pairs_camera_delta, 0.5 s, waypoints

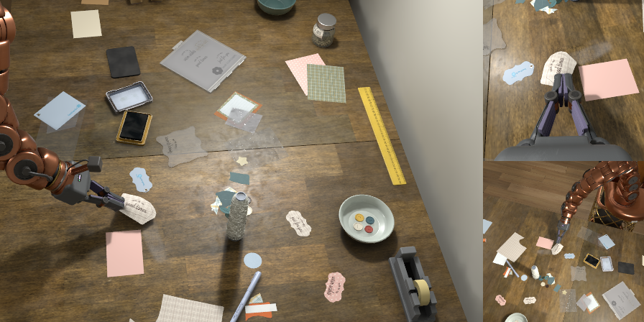R -265 88 1373, 69 40 60, 2 82 -58, 0. Camera 1234, 9 -59 -80

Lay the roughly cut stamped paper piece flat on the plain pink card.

position x=-2 y=+19 z=-10 rotation rx=-2.8 ry=+12.4 rz=+18.4
